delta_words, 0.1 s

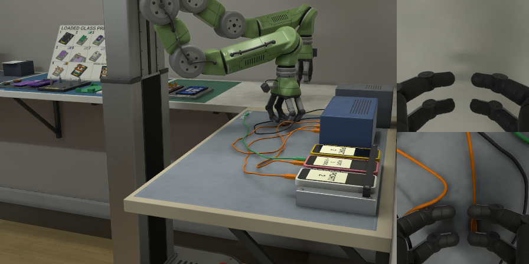R 261 389 1504, 0 100 0, -53 0 85, 12, tips 18 -15 129, 18 13 128, -18 13 128, -18 -12 128. L 398 332 1914, 0 100 0, 37 0 93, 18, tips 18 16 130, 18 -17 130, -18 -17 130, -18 17 130. Base. Camera 1251, 0 26 96, 100 2 0

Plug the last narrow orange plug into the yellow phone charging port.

R left 2 down 4 away 2 tipaway 0 close 1t500500501i500500501m500500501r500500501 L right 0 tipaway 0 close 1t500500500i500500500m500500500r500500500 B500500500
